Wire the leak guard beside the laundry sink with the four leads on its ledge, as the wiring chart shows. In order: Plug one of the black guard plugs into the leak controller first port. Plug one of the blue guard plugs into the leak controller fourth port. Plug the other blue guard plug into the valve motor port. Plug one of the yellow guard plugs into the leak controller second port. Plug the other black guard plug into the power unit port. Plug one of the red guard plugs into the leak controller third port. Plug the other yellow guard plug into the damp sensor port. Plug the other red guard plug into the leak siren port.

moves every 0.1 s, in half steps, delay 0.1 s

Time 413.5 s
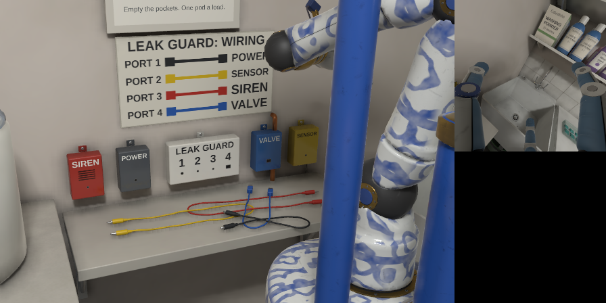C520 R570542535569507572572503431142t500418647i571541647m429541647e584510438

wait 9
R500502500
R499518503t500506500i495497500m505497500
R498534505t500512500i490494500m510494500
R498528505t500511500i490494500m510494500
Rt500509499i491495499m509495499
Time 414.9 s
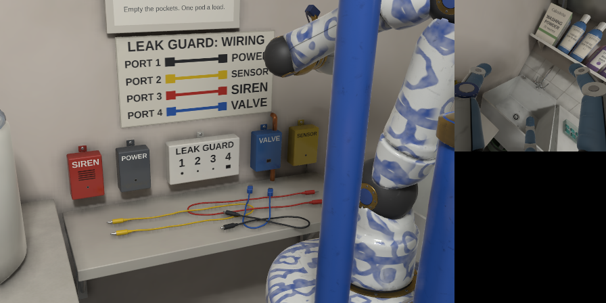C520 R570546535569507572572503431134t500425647i565537647m435537647e582510440

Rt500506500i491495500m509495500
Rt500505500i490495500m510495500
Rt500506500i490494500m510494500
Rt500507500i490494500m510494500
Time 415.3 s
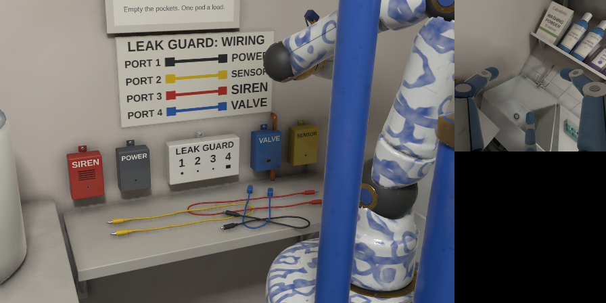C520 R570547536569507572572503431109t500435647i553531647m447531647e581510441

Rt500508500i490494500m510494500
Rt500508500i490494498m510494498
R500504500t500508500i490494494m510494494
R500518500t500508500i490494490m510494490e500518500
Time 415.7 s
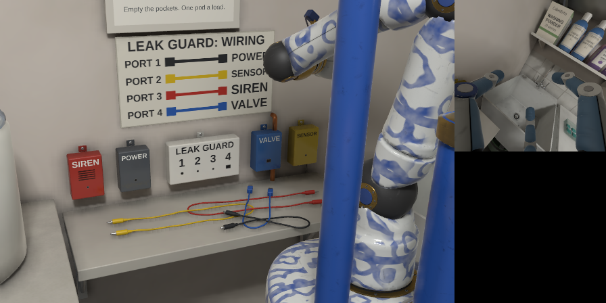C520 R570547536569507572572503431083t500445647i540523646m460523646e581510441

R500534500t500508500i489494488m511494488e502536499
R500546500t500511494i490494492m510494492e500546500
R500546500t500512490i491495496m509495496e498544501
R500542500t500511488i492495499m508495499e500544500
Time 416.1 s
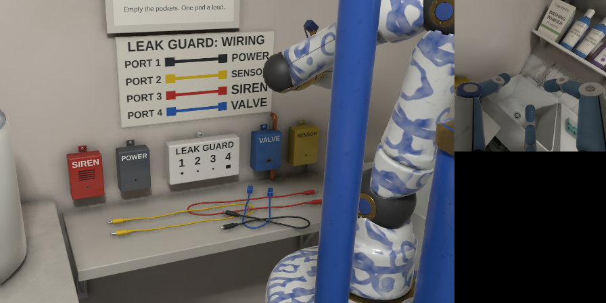C520 R570554536569507572572503431054t500456645i526515634m474515634e581515441

R500528500t500512491i493496499m507496499e504536498
Rt500509496
Rt500507499i495497500m505497500
Rt500505500i497498500m503498500
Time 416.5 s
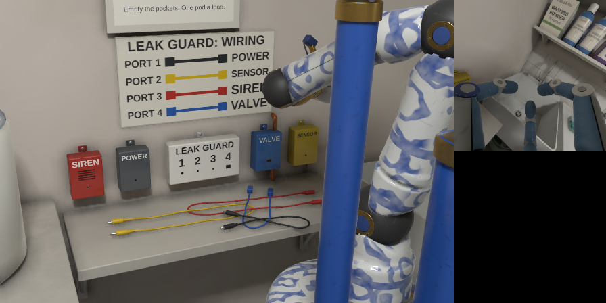C520 R570560536569507572572503431032t500470633i518511633m482511633e582522441

Rt500505499
Rt500507500
hold
Rt500500499i499500500m501500500
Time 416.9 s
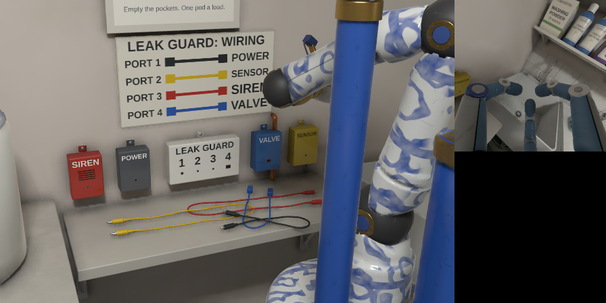C520 R570560536569507572572503431021t500479633i515509632m485509632e582522441

R500502500t500503498i494497497m506497497
R501512502499502507500t500501500i499500500m501500500
R500536504497504520500t500505498i495497497m505497497
R498564505493510535500t500501501i503501501m497501501
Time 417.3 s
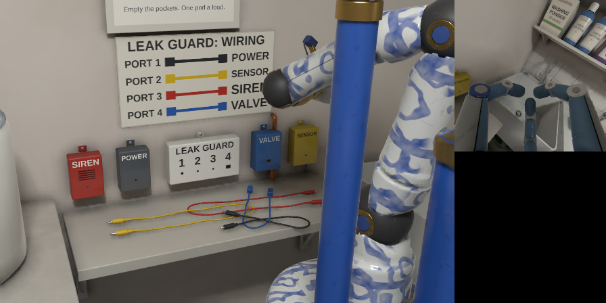C520 R570561536569508572572504430014t500482632i512507631m488507631e581522441

R494594501490516550500t500500501e476494519
R485620497490526568500e468494525
R470638486491538583500e465492533
R452648477492552594500e467492541
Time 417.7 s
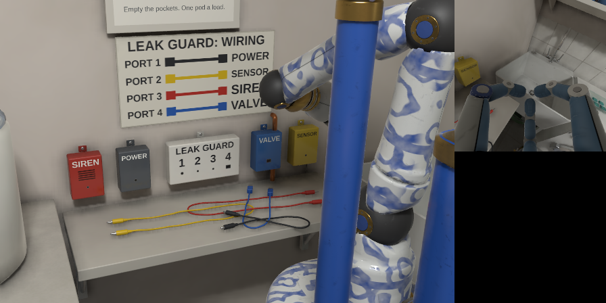C520 R568580536569536562559522422016t500483632i514508632m486508632e576521446

R431650470495568601500e465494547
R409642467499584604500
R389622476501600605500
R376598489501612600500
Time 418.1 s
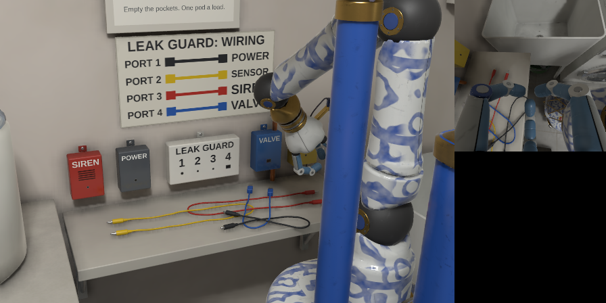C520 R554612529550580532494540409017t500483632i515508632m485508632e568520456

R372574509501620594500
R379552530499624586500
R394532552496620576500
R414518564495614565500
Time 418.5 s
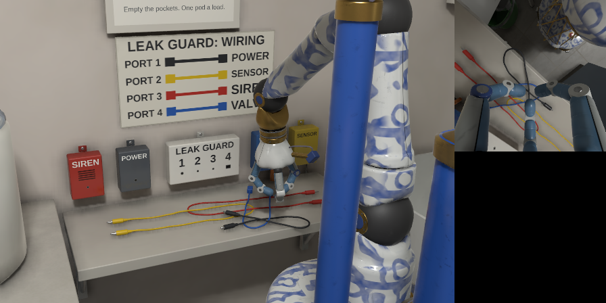C520 R527630529504600509412508453017t500483632i515508632m485508632e562521469

R436510568494600555500
R457504565495584543500e502508539
R475502553496564531500e505506531
R488500538497544521500e503504519
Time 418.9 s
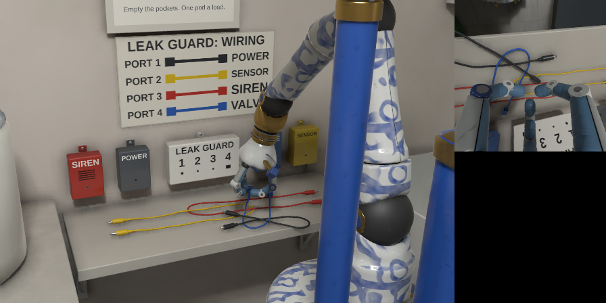C520 R512633542473596513407471524017t500483632i515508632m485508632e560523478

R494500519499520512500
R498498505500506504500
R500498500
hold
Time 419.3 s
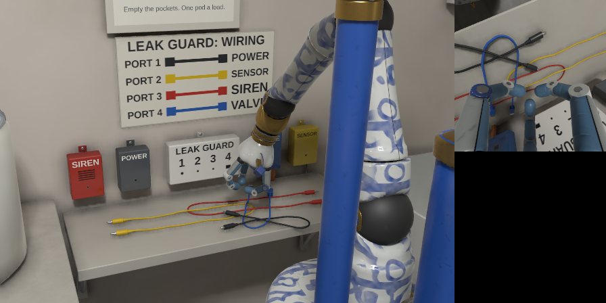C520 R510633547467593517418463543017t500483632i515508632m485508632e560523481

R500500500
Rt500511507
Rt500516501
Rt500522489
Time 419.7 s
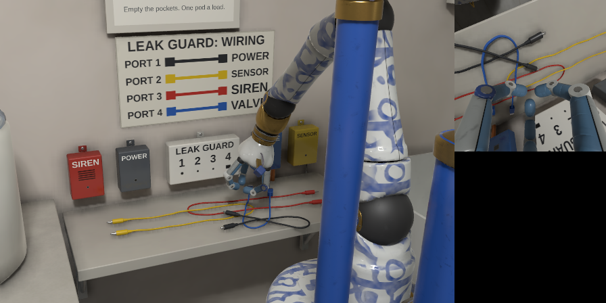C520 R509633547467593517417463543014t500489637i515508632m485508632e560523481

Rt500524482
Rt500522480
Rt500519479
Rt500513483
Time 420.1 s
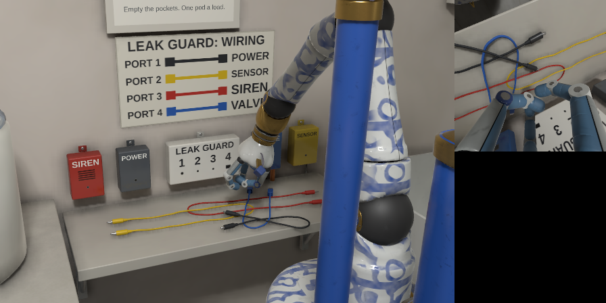C520 R509633547467593517417463542019t500519616i515508632m485508632e560523481

hold
hold
hold
R498514487500498500500
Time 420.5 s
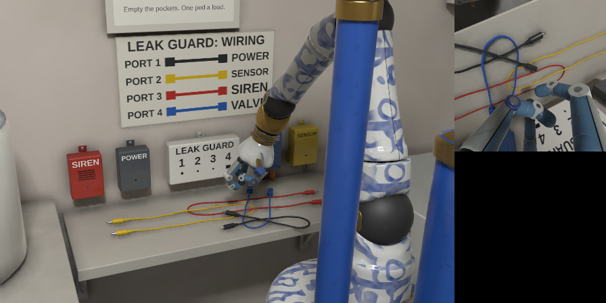C520 R509633547467593517417463542025t500528603i515508632m485508632e560523481

R497530477500494500500
R495542473500494500500
R497546477500494500500
R498550483
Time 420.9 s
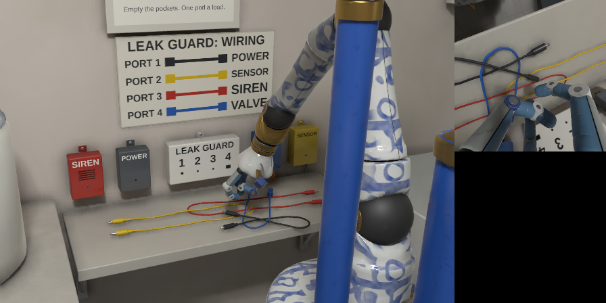C520 R509639543466593516416463540025t500529602i515508632m485508632e560524483

R501548493
R499538498t500500499
R500524500
R500514500
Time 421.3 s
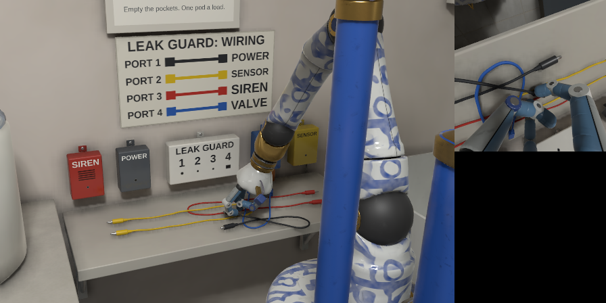C520 R508648541466593515416463539025t500528602i515508632m485508632e559526489

R501508502
R500504500
Rt500500501
hold
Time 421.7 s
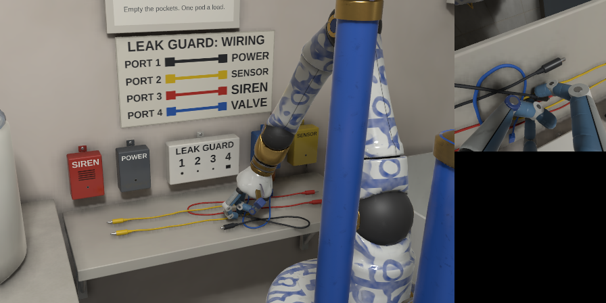C520 R509650542466593516416463539025t500528601i515508632m485508632e558527491

hold
hold
hold
Rt500500499i491495502m509495502
Ri486493490m514492490
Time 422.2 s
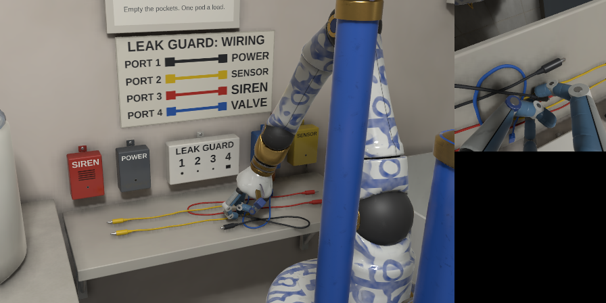C520 R509650542466593516416463539025t500528602i515508632m485508632e559527491

Ri485492488m515492488
Ri486493487m515493487
Ri485496486m515496486
Rt500500501i483499486m517500486
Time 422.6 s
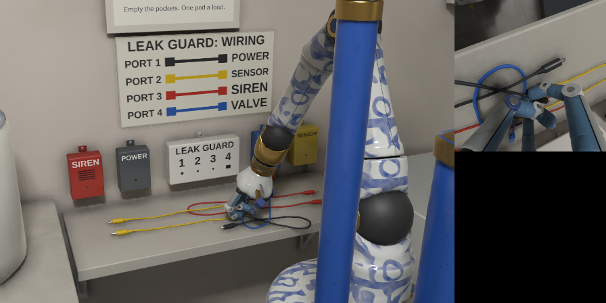C520 R509650542466593516416463539014t500528601i508500628m492500628e559527491

hold
hold
Ri484500488
hold
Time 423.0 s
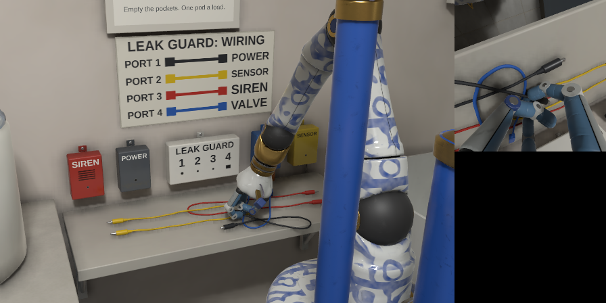C520 R509650542466593516416463539013t500528602i508500627m492500627e559527491

hold
R498480501
R495458503500506500500
R481428507499518498500
R466414513498530496500
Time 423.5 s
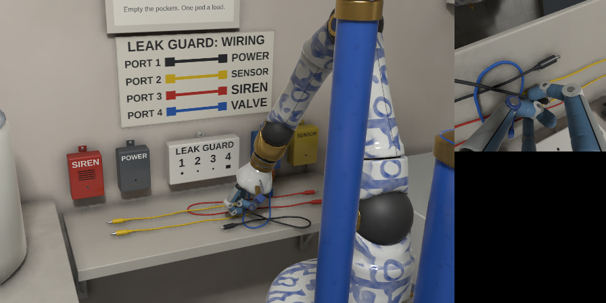C520 R508646542466593516416463540014t500529602i508500627m492500627e558526488

R448426517498542496500
R438452523497552495500
R426484526496556496500
R419504530496556496500
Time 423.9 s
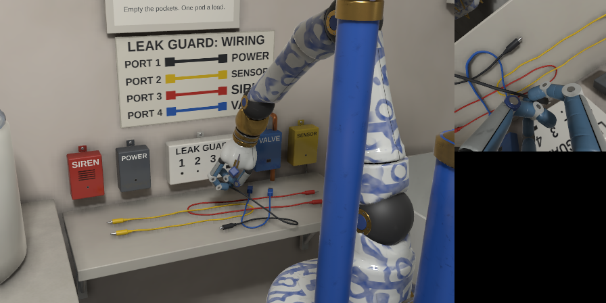C520 R499631545474594522430466562014t500529602i508500627m492500627e553524479

R412516534496554496500
R411518536496550497500
R433518536500532500500
R464518534501514502500
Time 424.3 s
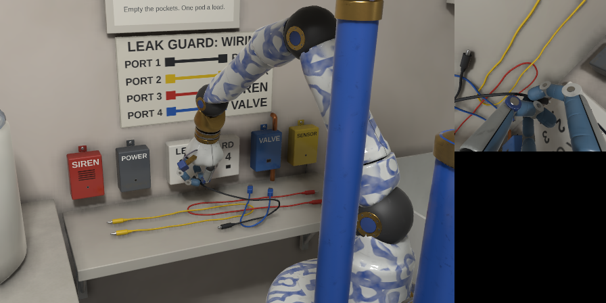C520 R481634552487596526457471585013t500528602i508500627m492500627e536531484

R487510522501504502500
hold
R501500502
hold
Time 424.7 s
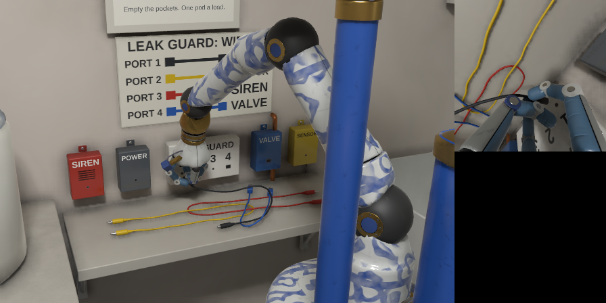C520 R476636556489596527463471588014t500529602i508500627m492500627e530535487

hold
hold
hold
hold
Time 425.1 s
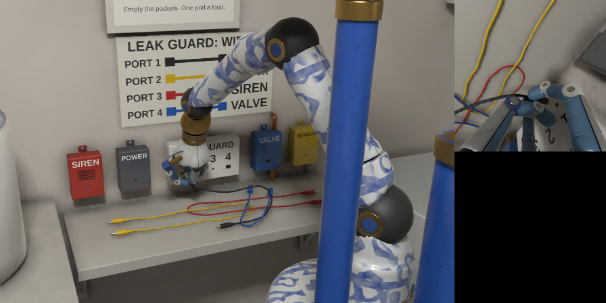C520 R477636556488596527463471588013t500528602i508500627m492500627e531535487

hold
hold
hold
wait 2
R497496504
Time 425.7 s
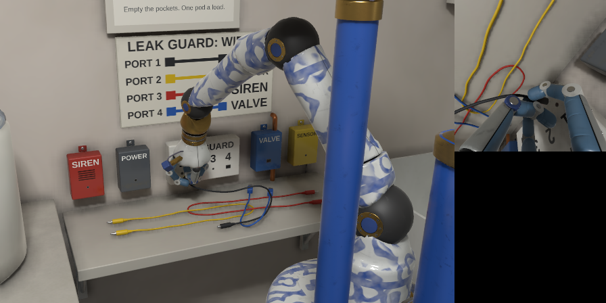C520 R477636556488596527463471588014t500529602i508500627m492500627e531535487

R493492508497502499500
R491490509
R492492511497502499500
R496496509
